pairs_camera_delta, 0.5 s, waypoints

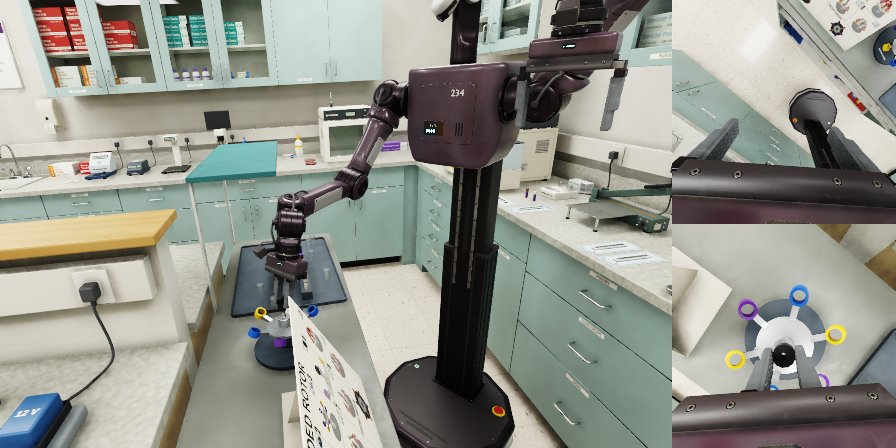R -141 203 964, -12 98 17, -78 -20 60, 26. L 357 -164 580, 5 93 36, -72 -22 66, 110. Base. Camera 684, -5 -93 -36

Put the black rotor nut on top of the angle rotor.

R: position x=+1 y=+8 z=+3 grip=-9 | L: position x=+0 y=+0 z=+0 | base forward=+0 left=+0 turn_left=+0.0
